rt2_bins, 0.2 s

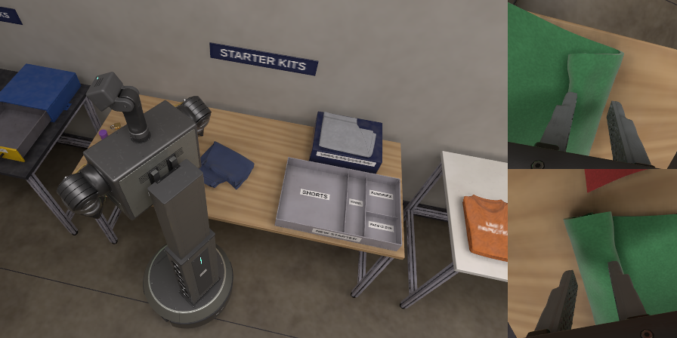R 509 -139 61, 32 19 -93, -80 -48 -37, 33. L 421 8 61, 32 19 -93, 80 48 37, 33. Base. Camera -761 376 1681, 36 -46 -81, -74 -67 5

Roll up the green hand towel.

0 135 132 132 117 149 127 178 136 132 132 116 149 127 179 128 128 128
